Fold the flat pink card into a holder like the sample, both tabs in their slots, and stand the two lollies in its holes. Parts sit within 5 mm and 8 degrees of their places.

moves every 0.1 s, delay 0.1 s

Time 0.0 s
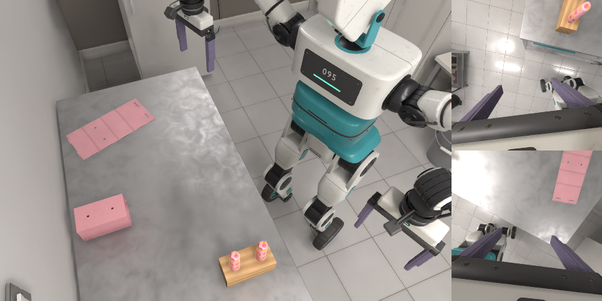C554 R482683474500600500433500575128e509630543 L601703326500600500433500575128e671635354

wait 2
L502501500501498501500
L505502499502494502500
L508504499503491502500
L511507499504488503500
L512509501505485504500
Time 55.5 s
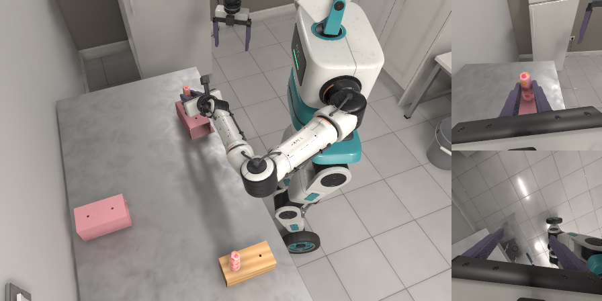C554 R512733556501600500597499477120e567678605 L469730481455550574585499552029e527683362

hold
hold
L500500500500500500527
hold
hold
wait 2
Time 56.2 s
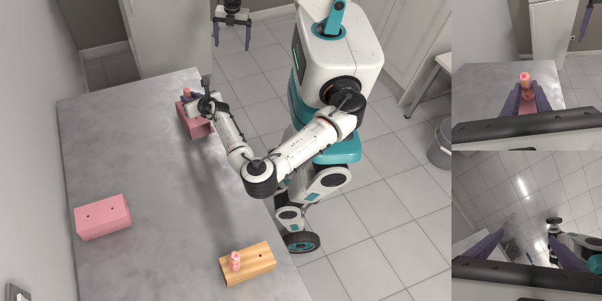C554 R512733556501600500597499477120e567678605 L469732481455550574585500552041e527685362

hold
hold
hold
L502493496
L505485491e504483492
L510471484e510472484
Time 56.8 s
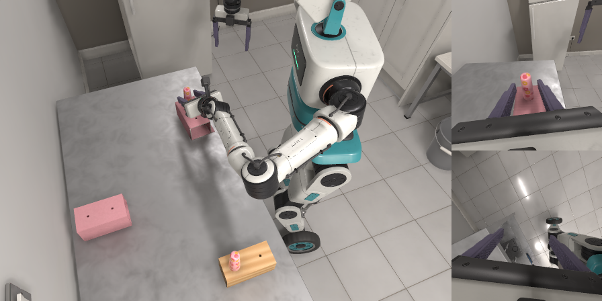C554 R512733556501600500597499477120e567678605 L469730480455550574585500552056e527684362

L514461475499500500500e518468476
Re499498500 L518468460498497498500e531471468
L521481447498494497500e543479464
L522491440497493496500e552488463
L522496438496492495500e557494466
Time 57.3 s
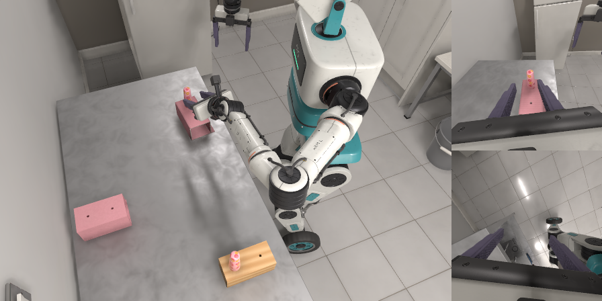C554 R512733556501600500597499477120e567678605 L479715459451553570582499558056e541670347

L523499437496492495500
L523499437496492495500
L523500436496491495500
L523500436496491495500
L523499436496491495500
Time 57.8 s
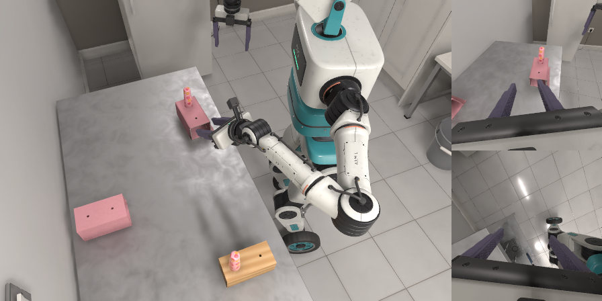C554 R512733556501600500597499477120e567678605 L491714425446561557571497570056e576671333

L523499436496492495500
L522499435496492495500e556520508
L522499434496491495500e548520512
L523500435496491494500e540517513
L524500434496491494500e535512513
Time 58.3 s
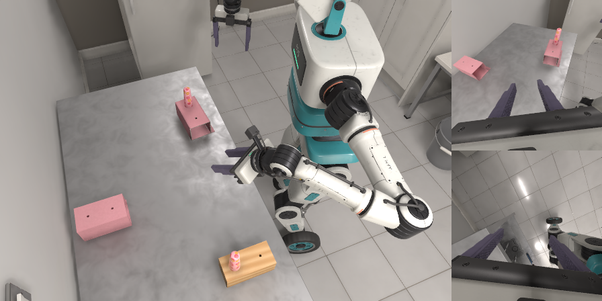C554 R512733556501600500597499477120e567678605 L504712391443569544558496581056e609681335

L523499434496491495500e529510513
L523499434495491495500e522506511
L523499434495491495500e516503509
L524499434496491494500e513502507
L523499434496490495500e509499505
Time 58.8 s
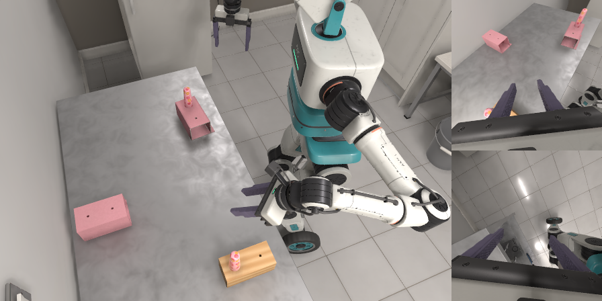C554 R512733556501600500597499477120e567678605 L516711356443577530545497590056e624687342

L520502435495491495500e505497502
L507510441496493495500e495495496
L493516452497494497500e487493492
L486517469e486494492
L487513484e489496494
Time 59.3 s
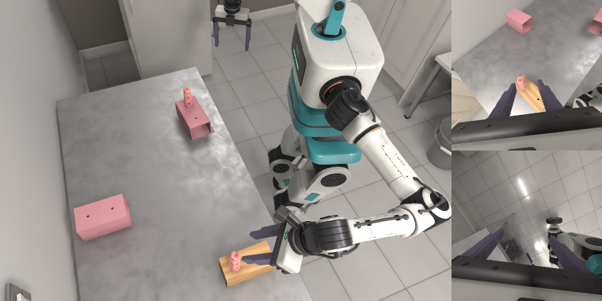C554 R512733556501600500597499477120e567678605 L520716327445581519533499595056e624685341

L492508493499499499500
hold
hold
hold
L497505501500500500497
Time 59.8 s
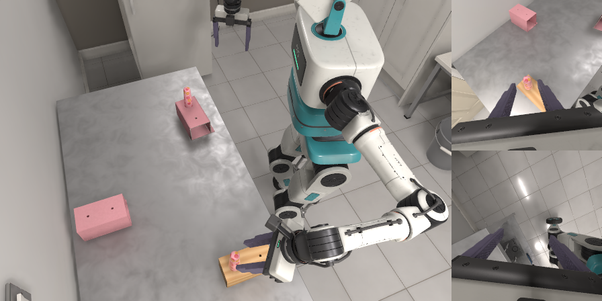C554 R512733556501600500597499477120e567678605 L517718324446582518532500595056e621684340

L492511503500500500494
L486521506
L482527507500500500494
L483525507500500500494
L487520505500500500495
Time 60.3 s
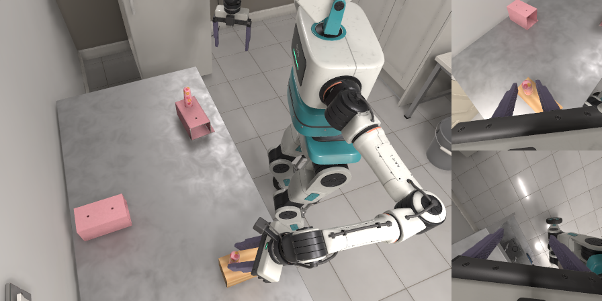C554 R512733556501600500597499477120e567678605 L511728327446582519532500595044e618683339

L491514503
L494509502
L497505501
hold
hold
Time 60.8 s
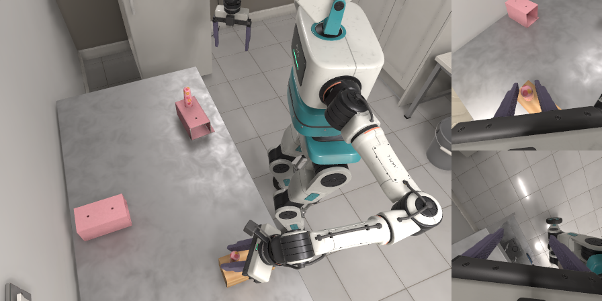C554 R512733556501600500597499477120e567678605 L507734328446582519532500595042e616682337

L500500500500500500494
hold
hold
L500500500500500500494
hold
L500499500500500500494
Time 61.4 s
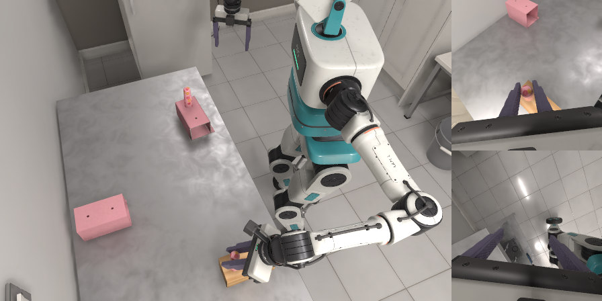C554 R512733556501600500597499477120e567678605 L507734328446582519532500595030e616682337

hold
L500500500500500500494
hold
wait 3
L500493500
L500485500e499503500
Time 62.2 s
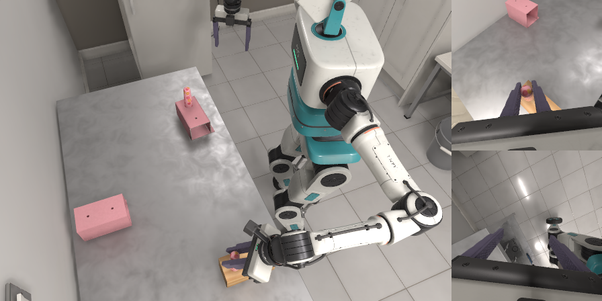C554 R512733556501600500597499477120e567678605 L507733328446582519532500595027e616682337

L500476500
L500470500
L500467500
L499467502
L496468514500501500500
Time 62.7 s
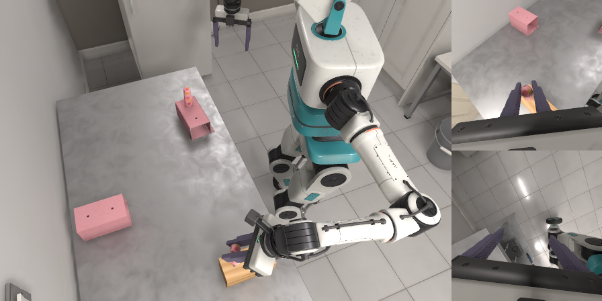C554 R512733556501600500597499477120e567678605 L507719328446582518532500595027e614682337

L493471530
L489483547500502500500e491500497
L486496560e489499497
Re500502500 L483502565500503501500e486496496
L484503565500503501500e479492495
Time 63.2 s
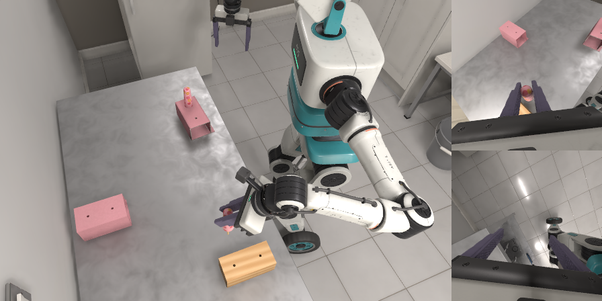C554 R512733556501600500597499477120e567678605 L502709351446582519534500594027e609681335

L485504566501503500500
L484502566501503500500
L484502565501503500500
L484503565501503500500
L484503565
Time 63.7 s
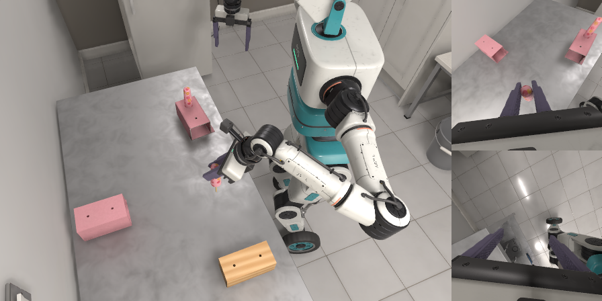C554 R512733556501600500597499477120e567678605 L493711386447582522539500592027e592674332

L485502565501502500500
L485502566501503500500e437482515
L484502565500503501500e435482523
L484502565500502501500e435483531
L484502565501502500500e439484537
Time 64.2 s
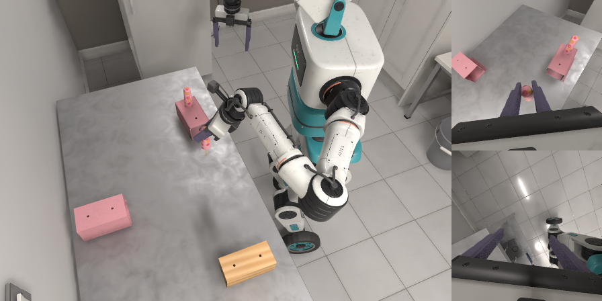C554 R512733556501600500597499477120e566679605 L484713422448582524543501590027e558665338

L484502565501503500500
L485502563
L487502555501502501500
L488501546501502501500
L490500537e479495532
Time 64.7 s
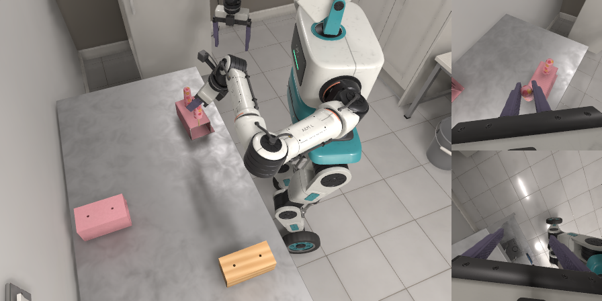C554 R512733556501600500597499477120e566678605 L476714455449582527547500588027e528659362

L492501530500501500500
L495500517
L498500505
hold
hold
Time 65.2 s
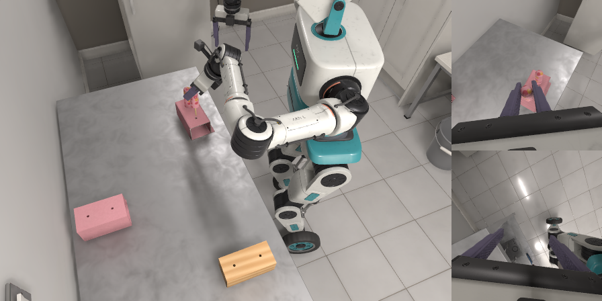C554 R512733556501600500597499477120e567678605 L473714466450582527548500588027e521658373

hold
hold
L500506500
L499512500
L500517500
L500519500
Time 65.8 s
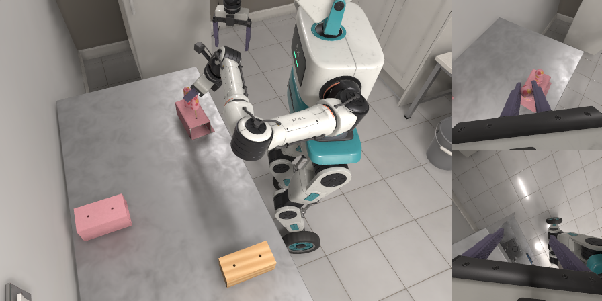C554 R512733556501600500597499477120e567678605 L473717466450582527548500588027e521659373

L500525500
L500530500
L501524500
L501514500e499505501
L500506500
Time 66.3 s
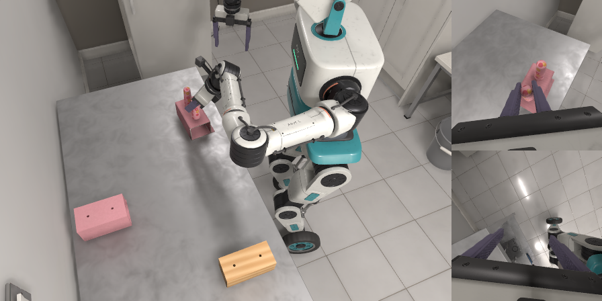C554 R512733556501600500597499477120e567678605 L473730466450582527548500588027e519667373

L500502500
hold
hold
hold
L500500500500500500529
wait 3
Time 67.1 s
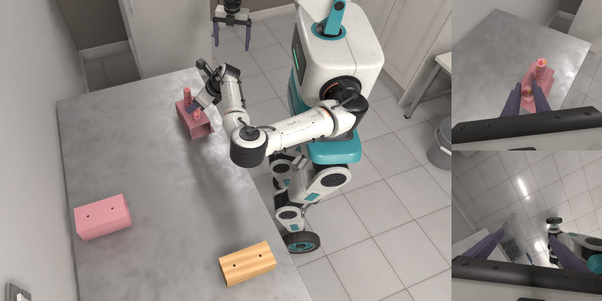C554 R512733556501600500597499477120e567678605 L473732466449582527548500588034e519667374

hold
hold
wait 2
L501494499
L503486498
L506474496
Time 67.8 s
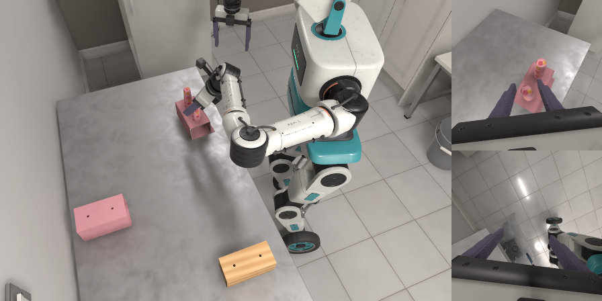C554 R512733556501600500597499477120e567678605 L474730465449582527548500588056e519666373

L509464495
L511460494e509476492
L510462495
L507471496
L504482498
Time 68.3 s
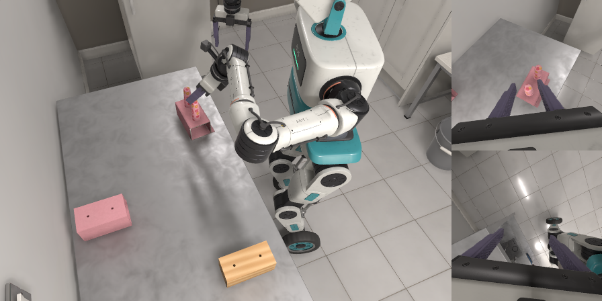C554 R512733556501600500597499477120e567678605 L479711463449582527548500588056e523657370

L502492499
L501497500
L500500500
hold
hold
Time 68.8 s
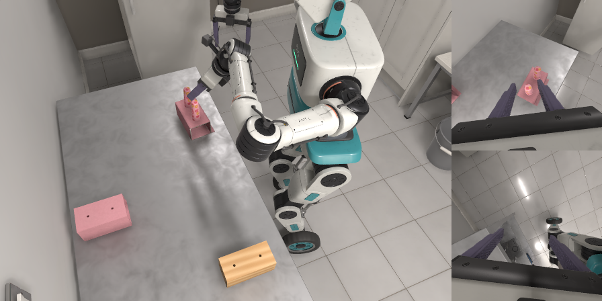C554 R512733556501600500597499477120e567678605 L479707462449582527548500588056e524654369

hold
hold
hold
hold
hold
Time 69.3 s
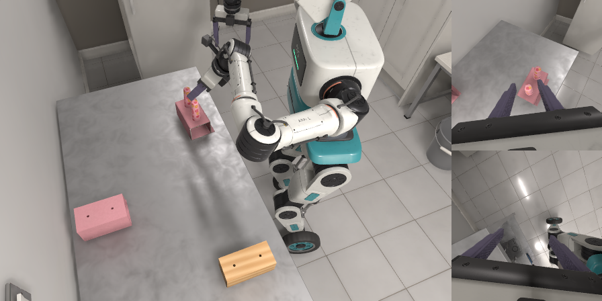C554 R512733556501600500597499477120e567678605 L479708462449582527548500588056e524654369

done
